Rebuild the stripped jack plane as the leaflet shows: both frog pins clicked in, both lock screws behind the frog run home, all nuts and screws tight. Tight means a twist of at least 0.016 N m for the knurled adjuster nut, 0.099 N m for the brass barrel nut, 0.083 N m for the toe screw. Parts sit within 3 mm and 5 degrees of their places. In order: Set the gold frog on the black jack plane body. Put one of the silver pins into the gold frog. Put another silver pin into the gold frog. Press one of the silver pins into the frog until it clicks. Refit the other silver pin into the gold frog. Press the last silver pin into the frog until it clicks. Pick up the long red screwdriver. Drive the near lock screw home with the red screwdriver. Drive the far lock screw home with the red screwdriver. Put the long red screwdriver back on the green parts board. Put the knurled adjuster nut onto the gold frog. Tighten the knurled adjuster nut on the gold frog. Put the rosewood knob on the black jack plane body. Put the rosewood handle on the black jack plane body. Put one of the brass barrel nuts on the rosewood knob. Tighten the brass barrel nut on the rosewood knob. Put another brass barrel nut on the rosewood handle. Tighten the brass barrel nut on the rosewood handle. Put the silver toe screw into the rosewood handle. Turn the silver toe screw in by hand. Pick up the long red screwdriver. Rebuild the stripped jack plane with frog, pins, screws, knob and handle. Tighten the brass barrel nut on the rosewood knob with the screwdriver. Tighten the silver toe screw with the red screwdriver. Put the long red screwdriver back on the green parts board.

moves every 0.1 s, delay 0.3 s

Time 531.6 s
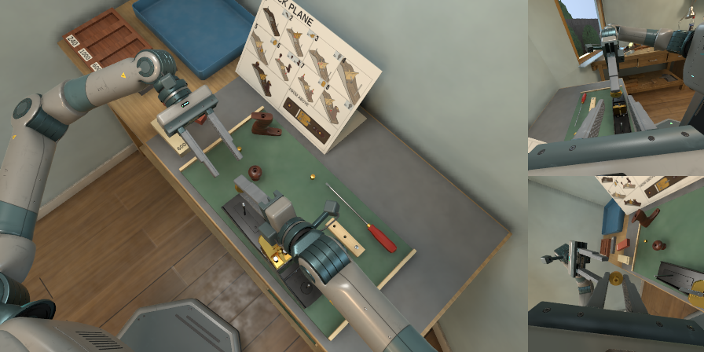C567 R487691328443543570527590467031e573662210 L481688337559539429423500436054e364694371

hold
L499499499501500500500
R498500499 L498499500
hold
hold
hold
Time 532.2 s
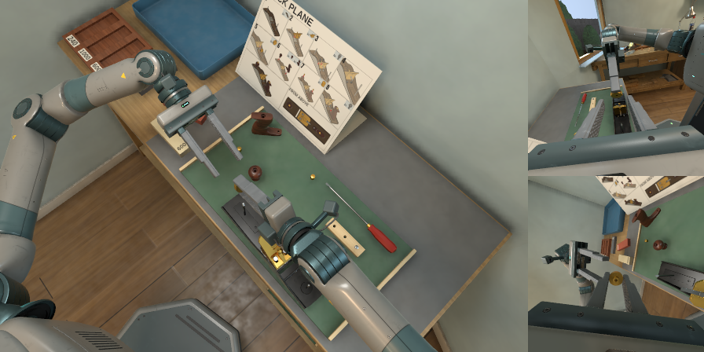C567 R487691328443543570527591467031e573662210 L481688337559539429423500436054e364694371

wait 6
L502501495
L505503491
L509506485
L512508481
L513508480
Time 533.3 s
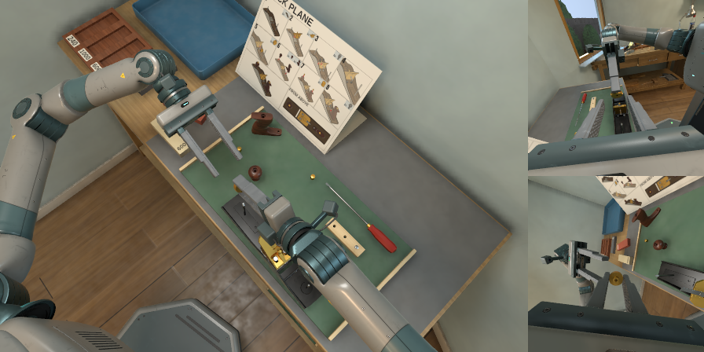C567 R487692328443543570527590467031e573662210 L481688337559539429423501436054e364694371

L512508482
L509506486
L506504490
L503502494e503500500
L501500497e502499500
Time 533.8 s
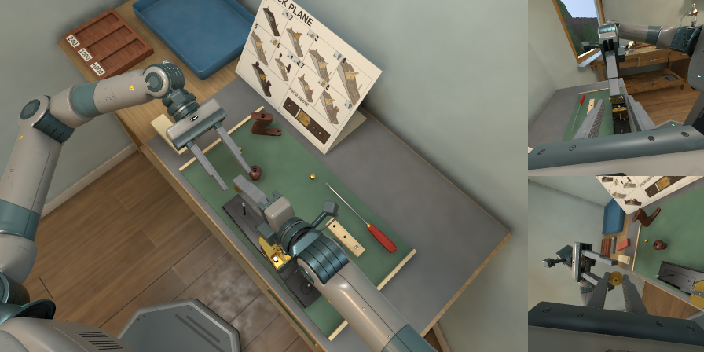C567 R487692328443543570527591467031e573662210 L486691330559540429423500436054e367695371

Le501499500
hold
L499499499500500500460
L499499499500500500460
L499499499500500500460
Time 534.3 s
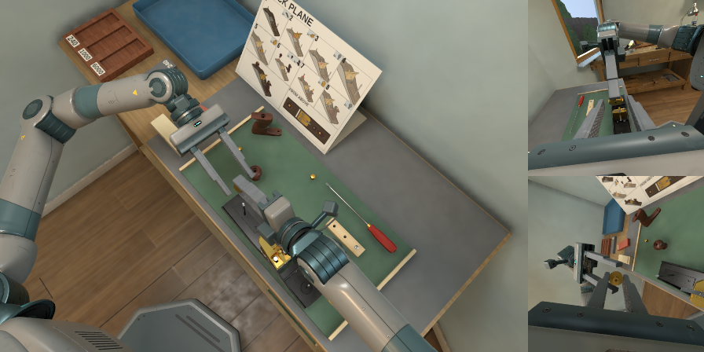C567 R487692328443543570527591467031e573662210 L487692328559539429423501436054e368696371

L499499499500500500490
L499499499500500500490
L499499499500500500490
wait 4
R499499499501500500521
hold
hold
hold
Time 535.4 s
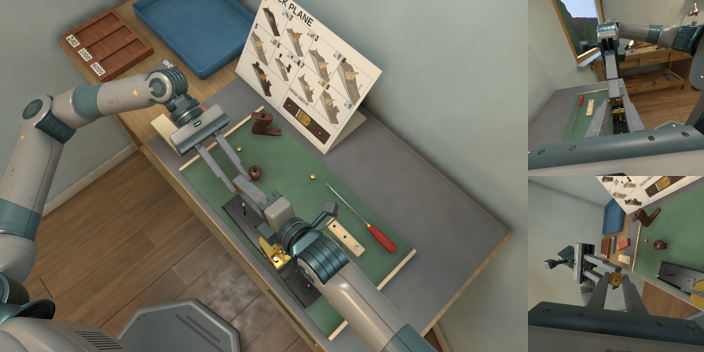C567 R487692328442542570527591467031e573662210 L487692328559539429423500436031e368695371

R502497495
R508492488
R516493478501497494505
R524498469504492484500
R527511464508485471507
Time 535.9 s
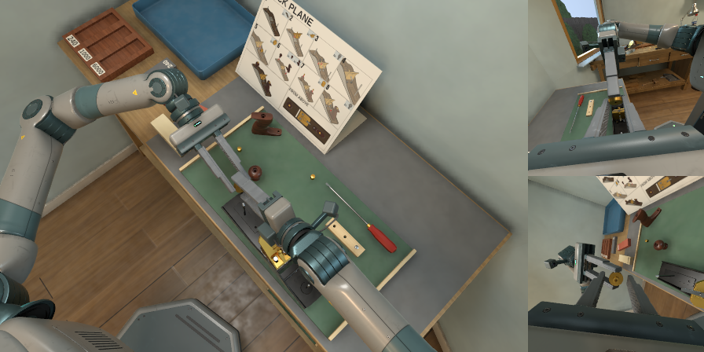C567 R487692328442542570527591468052e573662210 L487692328559539429423500436031e368695371

R527525465511477460500
R525536468512471453507 L500505499502500502500
R524541470512466451500e500504495 L502516497505500504500
R523542471511462451507e500502499 L505531493510500509500
R524542470509459453500e500501501 L508547489516500513500
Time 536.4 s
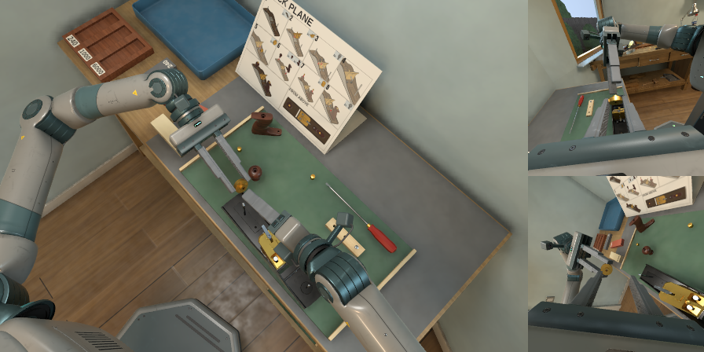C567 R497693317446552566554582480064e574666198 L487692328559539429423500436031e368695371

R523542472507456455506e500500507 L510558486520500516500
R520542475505453457500 L511565485522500518500
R512546485503460465500 L510562487519500516500
R501552498501475478500 L508554489513500511500
R493551508500489490500 L507546491507500505500e516506498
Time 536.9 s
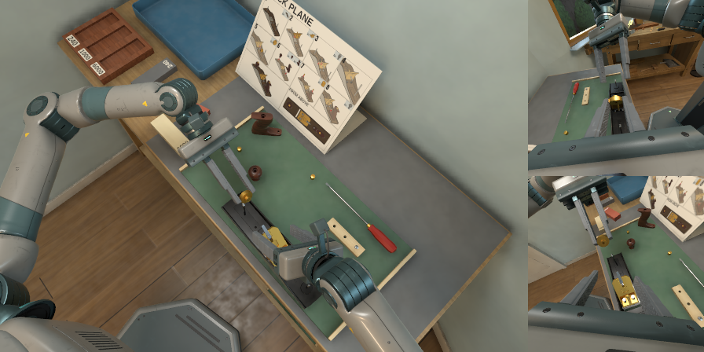C567 R507711305459576550591528532084e575668196 L490706325552557436423500437031e374692371

R489542511 L506541491503500502500e511512498
R489529510 L505537491e507517498
R492518507 L504533491
R495509504 L503526492
L503519494
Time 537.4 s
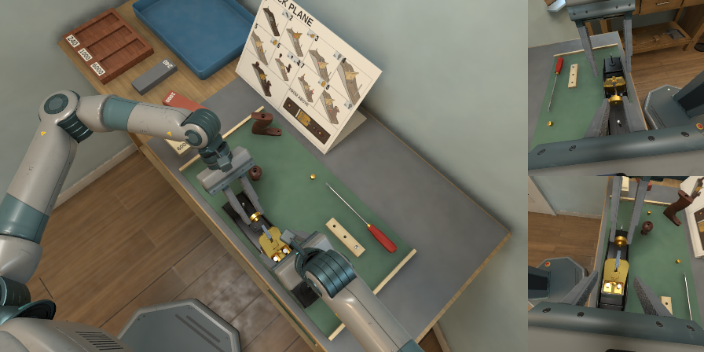C567 R508731304468586539577500563084e575672205 L494729320542574448423499437031e383690371

R499501500500500500460 L502511496
R499500500500500500460
R499499500500500500460
R499499500500500500460
R499499500500500500490
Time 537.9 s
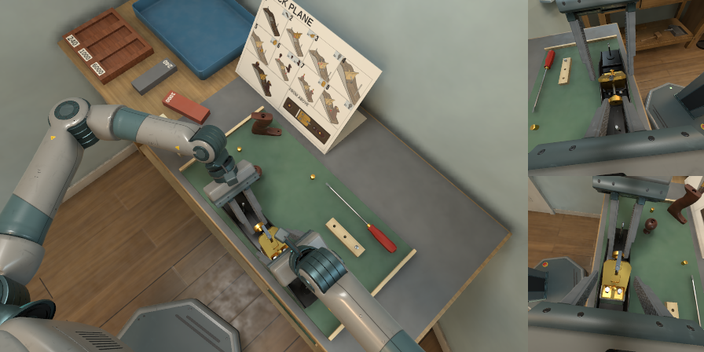C567 R507736305468586539578500563082e575674208 L496740317542575448423499437031e385696370

R499499500500500500490
R499499500500500500490
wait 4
L500499499
L501499498
L503499496501500499500
L504499495
L504499494
L503499494
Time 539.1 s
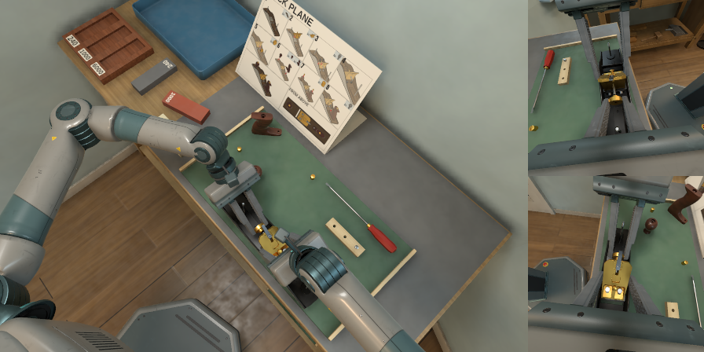C567 R506736305468586539577500563060e575674209 L497741317542575448423499437031e386697370

L503499494
L503499494
L504499494
L503499494
L503499495
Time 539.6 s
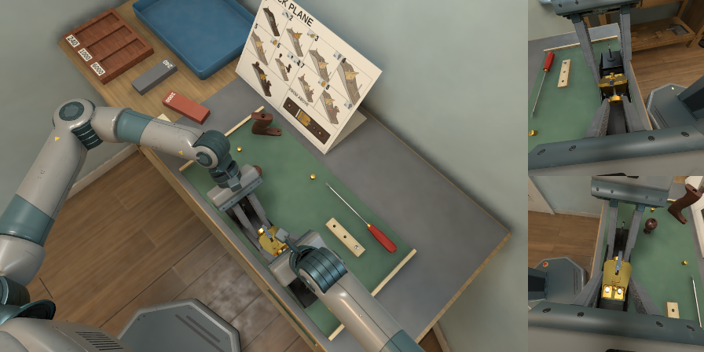C567 R506736305468586539577500563060e575674209 L499741315542575449423501437031e388696370

L503499495
L503499494
L503499494
L503499495
hold
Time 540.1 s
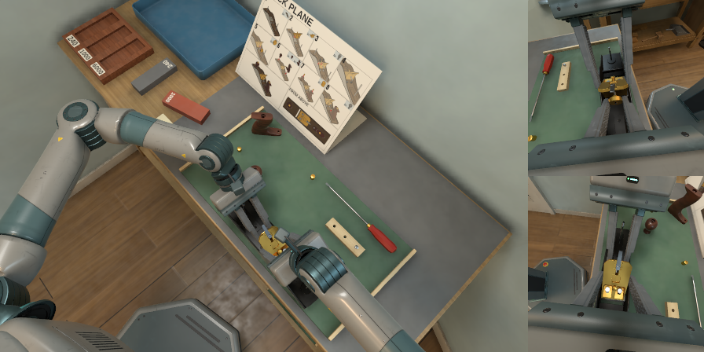C567 R506736305468586539577500563060e575674209 L501741313542575449423501437031e390696369

hold
hold
L500500499507500491500
L500500499514500482500
L500500499520500475500
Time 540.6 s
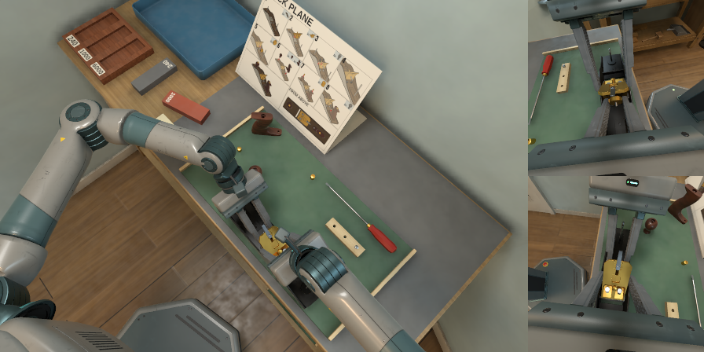C567 R507736306468586539577500563060e575674208 L502741312542575449423500437031e392696369

L500500500522500473500
L500499499522501473500
L500499499521501474500
L500499499515502481500
L499499498508501490510
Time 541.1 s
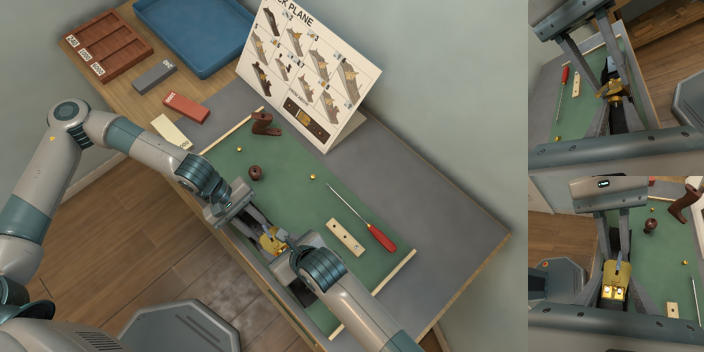C567 R507736306468587539577500563060e575674209 L502741312563570467429536440030e384697370

L499499498502501497507
L499499498500501500500
Le501494501
L499499499499500502500
L498499499495499511500
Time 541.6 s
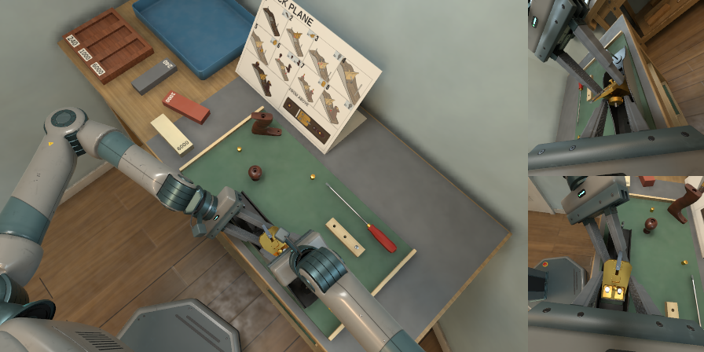C567 R507736306468587539578500563060e575674209 L502740312577560477438560449037e377705369

L498498499489497521500
L498497499486497529500
L498497498485497533500
L498496498485498534500
L498494498486498533500
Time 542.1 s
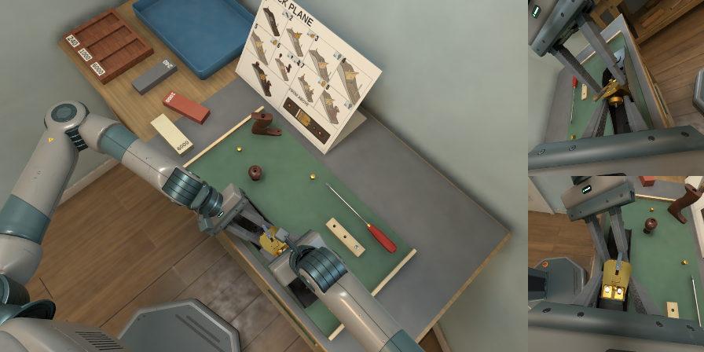C567 R507736306468587539578500563060e575674209 L502740312568568474432546444037e381699370

L500492499489499523500
L501494500494500513500
L501508501
L500521500
L496522498
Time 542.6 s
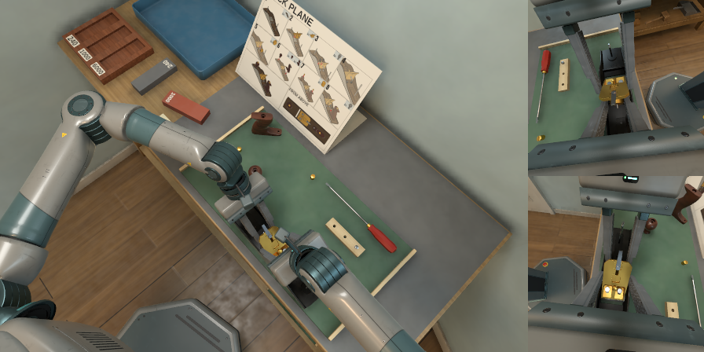C567 R507736306468586539577500563060e575674209 L503739311536584460423502437037e398686368

L493511495
L492490495
L495476497
L501475501
L505487504
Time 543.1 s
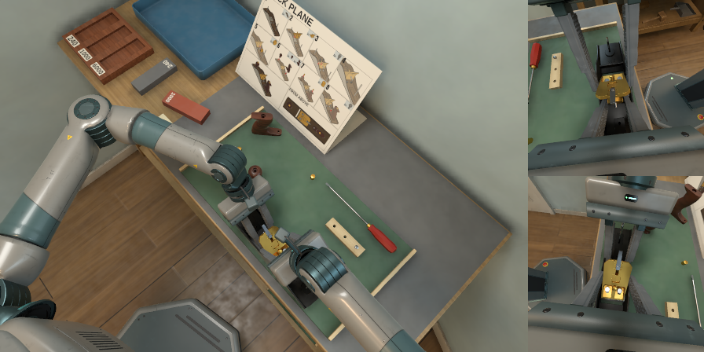C567 R507736306468586539577500563060e575674209 L502744311533585459422500437037e400689367

L505507504
L502523502
L496523498
L492511495e496504501
R498499499 L492490495
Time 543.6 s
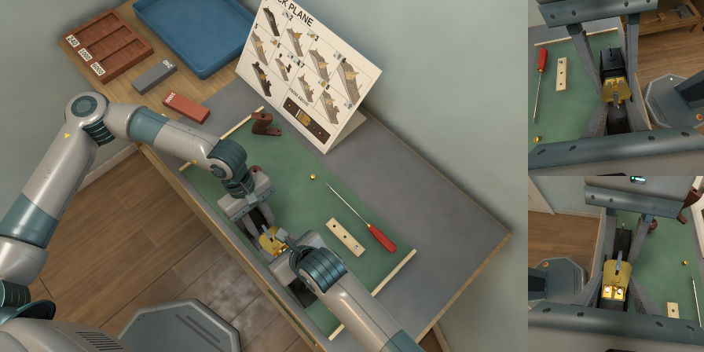C567 R507736306468586539577500563060e575674209 L503740311533585459422500437038e400686367

L496475497
L501475501
L505487504
L505508504
L502523502
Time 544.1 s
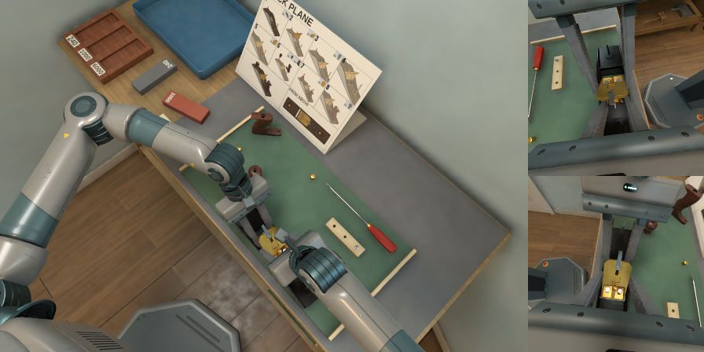C567 R506736305468586539577500563060e575674209 L501740310534585459423500437038e399687368

L496523498
L493511496
L493490495
L495475497
L501475501
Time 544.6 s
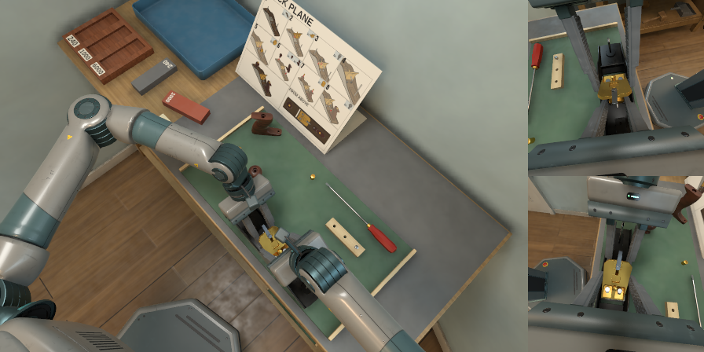C567 R507736305468586539577500563060e575674209 L502744311533585459422500437037e400689367

L505487504
L505508504
L502523502
L496523498
L493512496
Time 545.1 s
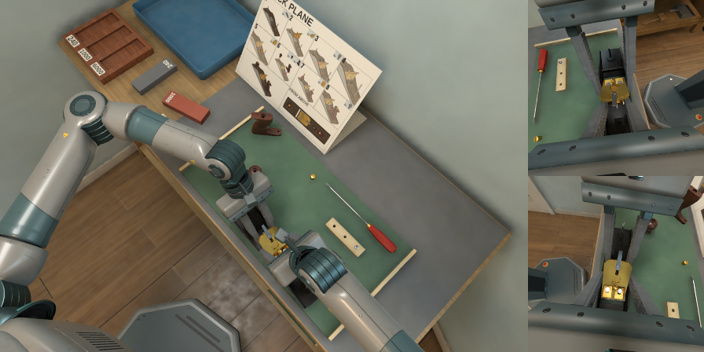C567 R506736305468586539577500563060e575674209 L502738311534585459422500437037e400686367

L492490495
L495475497e499483501
Re500498501 L501475501
L505487504
L505508505
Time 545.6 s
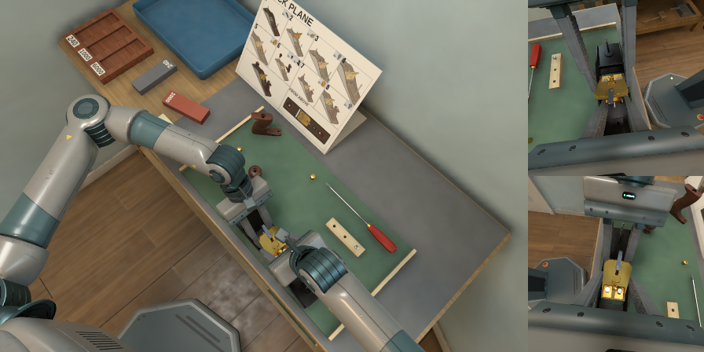C567 R506736305468586539577500563060e575674208 L501743311534585459423500437038e399689368

L502523502
L497523498
L493511495
L493490495
L495476497
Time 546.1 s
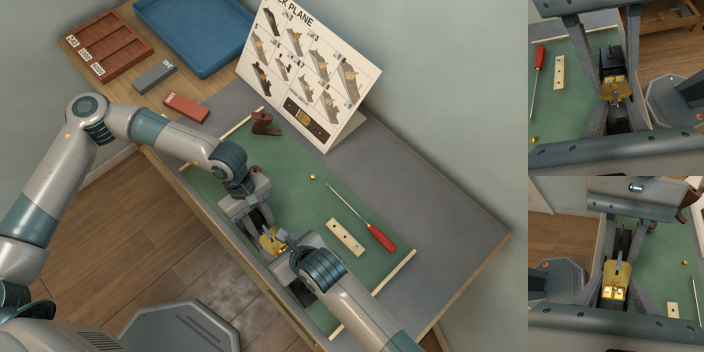C567 R507736305468586539578500563060e575674208 L503743311533585459422500437038e400687367

L499481500
L501494501
L502504502
hold
hold
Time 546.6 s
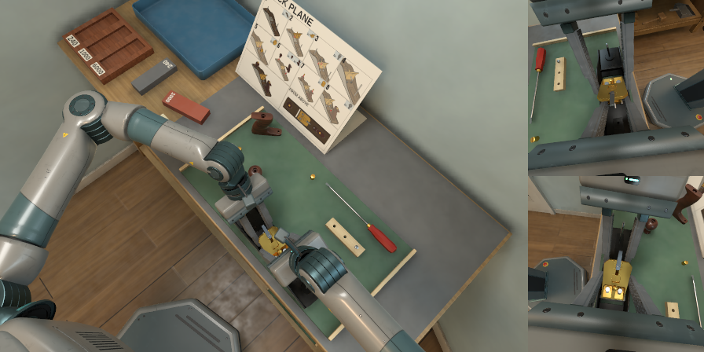C567 R506736305468586539577500563060e575674208 L501739310534585459423500437037e399686368

hold
R499499500
hold
L499496500
L501491502
L502496502
L502512502
L498521499
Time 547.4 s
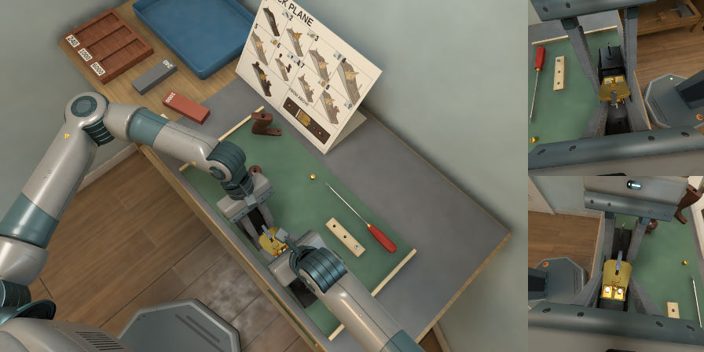C567 R506736305468586539577500563060e575674208 L502741311533585459422500437037e400687367

L494518496
L492500495
L493481495
L498474499
L503480503
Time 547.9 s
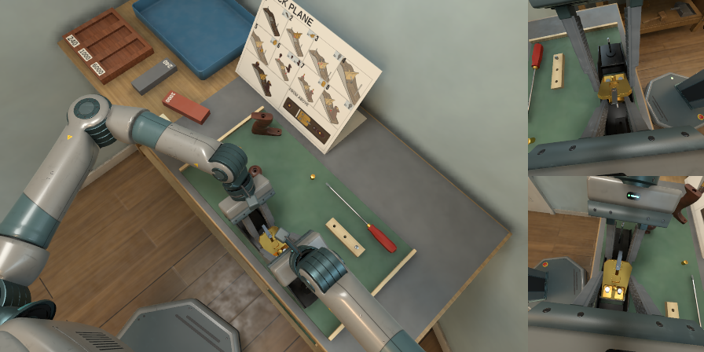C567 R507736305468586539578500563060e575674208 L502744311533585459422500437037e400689367

L505497504500500500500
L504517504
L500524500
L494519496
L492501495e496499501
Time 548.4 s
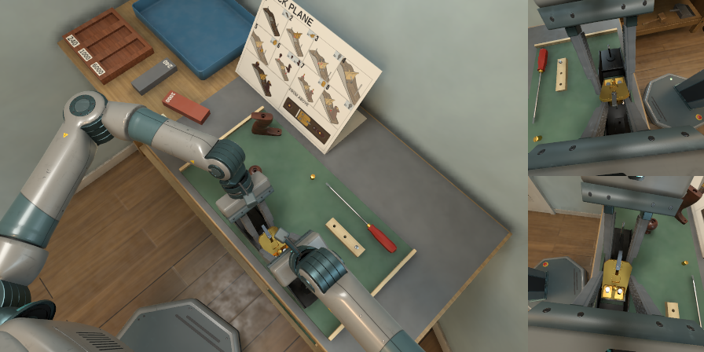C567 R506736305468586539577500563060e575674209 L502738311534585459423500437037e400686367

Re500499501 L493481495e497487501
L498474499
L503480503
L505497504
L505516504
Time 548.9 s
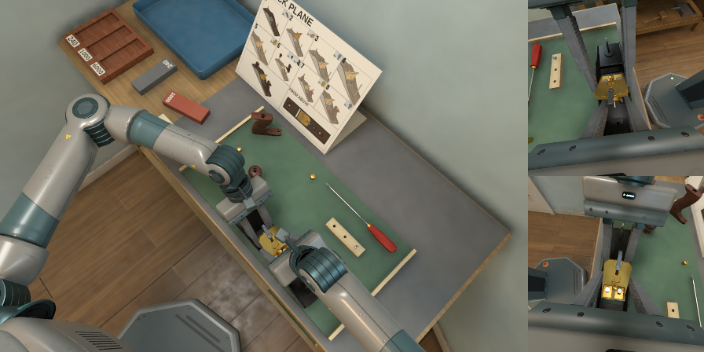C567 R506736305468586539577500563060e575673208 L501743310534585459423500437038e399688368

L500524500
L494519497
L492501495
L493481495
L498474498
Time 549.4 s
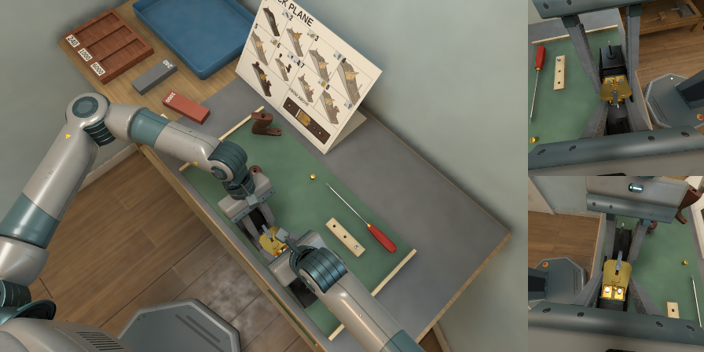C567 R507736305468586539578500563060e575673208 L503743311533585459423500437038e400688367

L503479502
L505497504
L504517504
L500524501
L494519497
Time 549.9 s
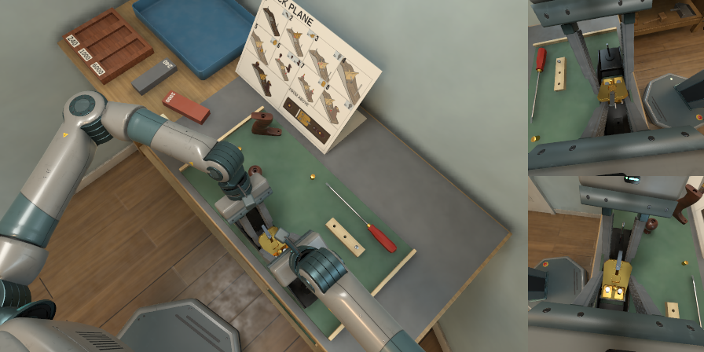C567 R506736305468586539577500563060e575673208 L502738310534585459423500437037e399686368

L492500495
L493481495e498486501
L498474499
L503480502
L505497504
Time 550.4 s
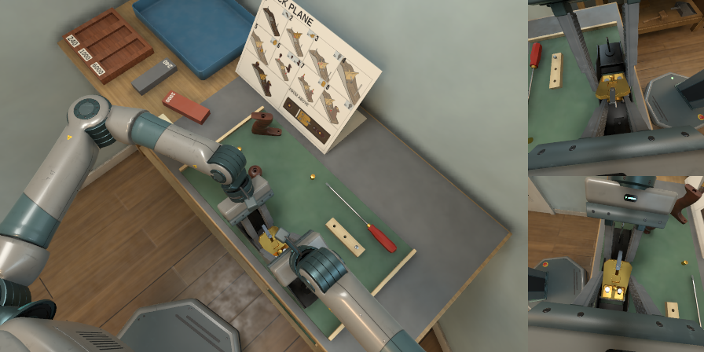C567 R507736305468586539577500563060e575673208 L502744311534585459423500437037e399690367

L505516504
L500524500
L494519496
L492501495
L493481496
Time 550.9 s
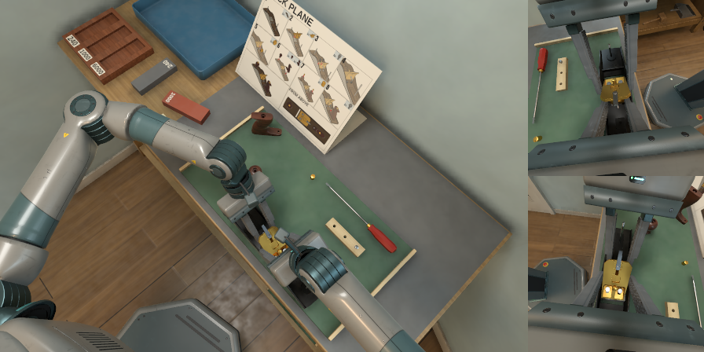C567 R506736305468586539577500563060e575673208 L502739311534585459423500437037e400686367

L498474499
L503480503
L505497504
L505517504
L500524500
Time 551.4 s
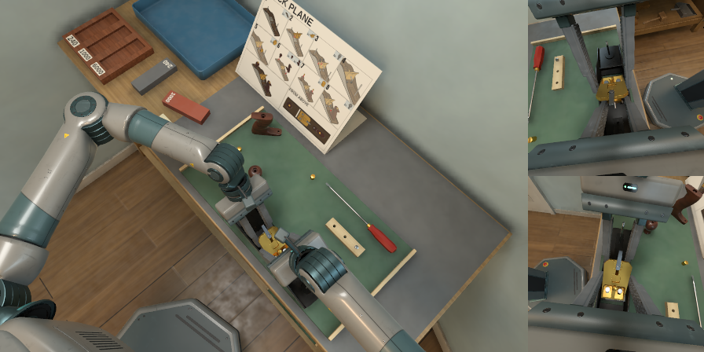C567 R506736305468586539577500563060e575673208 L501740310534585459423501437038e399686368

L494519496
L492501495
L493481495
L497476498
L500487500
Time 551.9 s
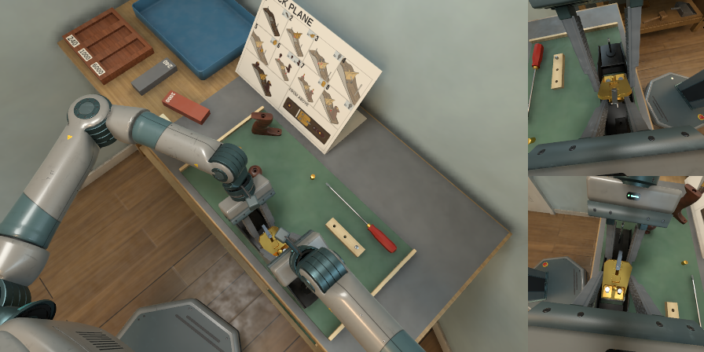C567 R507736306468586539577500563060e575673208 L502744311533585459423500437037e400689367

L502499501
hold
hold
L499500500
hold
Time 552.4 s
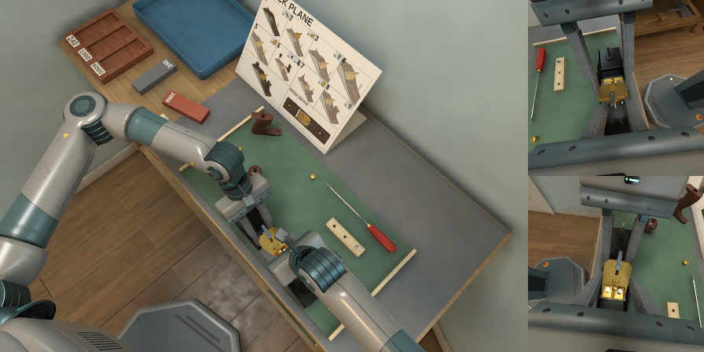C567 R506736305468587539577500563060e575673209 L502740311534585459423500437037e399687368

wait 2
L499499500500500500497
hold
L499499500500500500497
hold
L498499499500500500497
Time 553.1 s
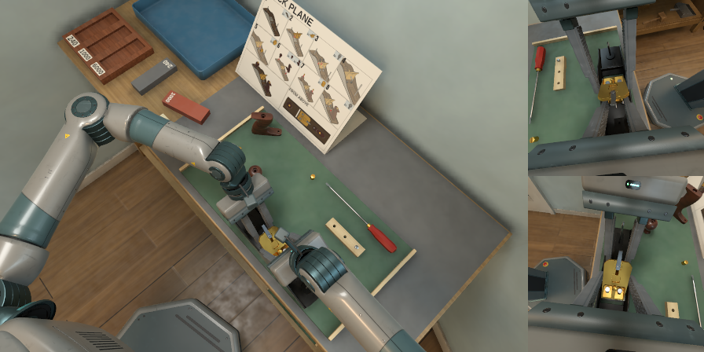C567 R507736305468587539577500563060e575673209 L502741311534585459423500437034e400687367

hold
L498499499501500499497
L499499500504500495500
L499500500507500491497e489497503
Re500504502 L499500500510500488500
L499500500510500487497
L499499500508500491500
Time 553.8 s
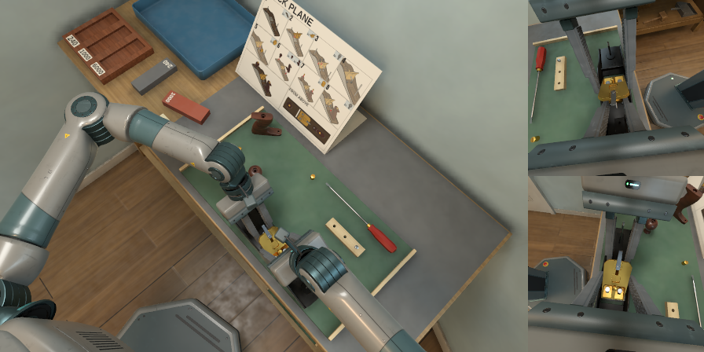C567 R507736305468587539577500563060e575673209 L502740311535585460423502437031e399687368

hold
hold
hold
hold
L499498499500500499500
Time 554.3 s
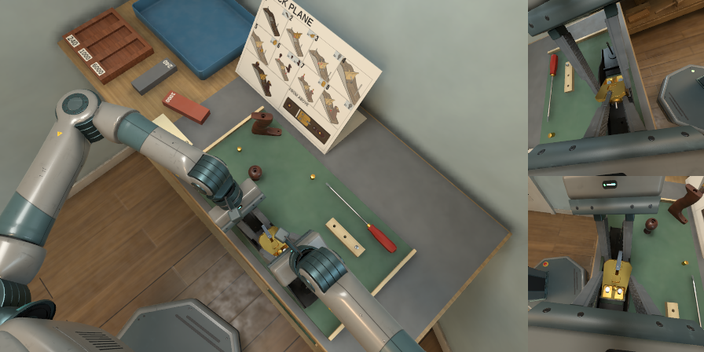C567 R506736305468587539577500563060e575674209 L502741311547583471425520437031e395686369

L499498499500500499519
hold
hold
L498500500
hold
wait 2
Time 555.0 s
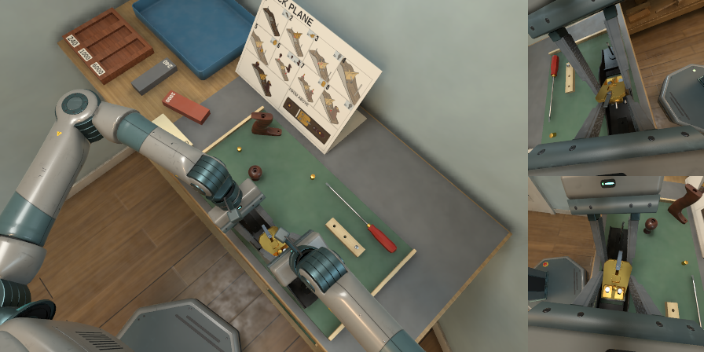C567 R506736305468587539577500563060e575674209 L502740311548583471425521438050e394686369

L493491502498500503500
R499499500500500500506 L487482505495501505500
L478467509492501509500
R499498499500500500520 L472456512490501512500
R501491496 L471448515491500511500e485473502
R505482491 L471447518493501509500e484471501
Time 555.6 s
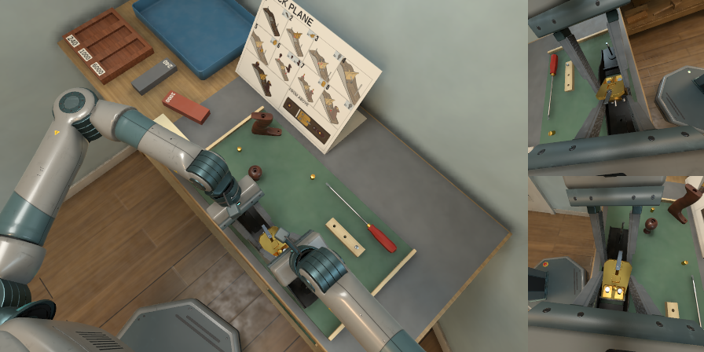C567 R507736305468587539577500563060e575674209 L500738312545584468424516437050e393685369

R511466484 L467456523
R515454480 L460468528
R514449485499501499500e498478481 L453481532
R509453497497502497495 L449490535
R498469520493503495500 L448496536
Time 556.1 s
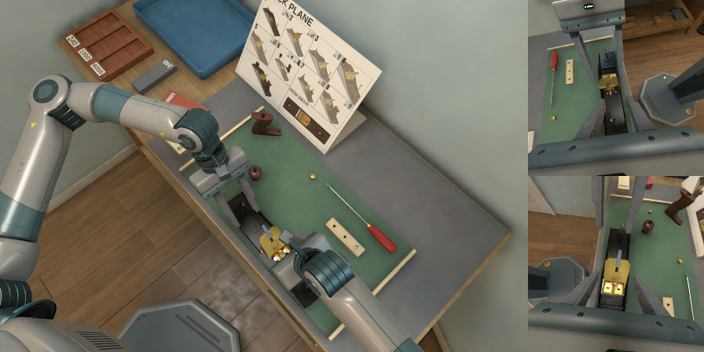C567 R509730302468586539578500563080e575672205 L488718320534585459422500437050e386675370

R488487542489505494496 L448499536
R481499557487506493500 L452499533
R479504562487506492496e470473594 L456499530
R478505562488507492500e463476591 L467498521
R479508561489507492500e458481587 L477498513
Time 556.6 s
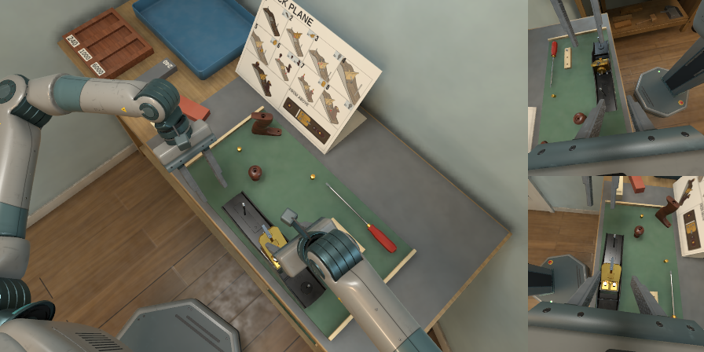C567 R510716308474591533580501560071e573662209 L467715334534585459422500437050e364676371

R479511560489507491500 L488498506
R480516560489507491500
R480520559488507491500
R481523558489507491497
R482524552490506492500
